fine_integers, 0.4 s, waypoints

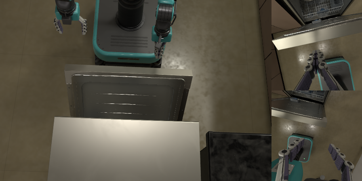R 528 -237 988, 3 0 -100, 0 -100 0, 83. L 528 133 799, 26 0 -97, 0 -100 0, 0. Camera 1224 -13 2239, -34 3 -94, -3 100 4
52790,-23737,98773,31406,-11,420,8283,52779,13341,79864,-31125,-18,-4089,0

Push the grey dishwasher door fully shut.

57592,-23682,95421,31126,-10,4134,2489,55244,11678,73290,-31062,-2,-4298,0
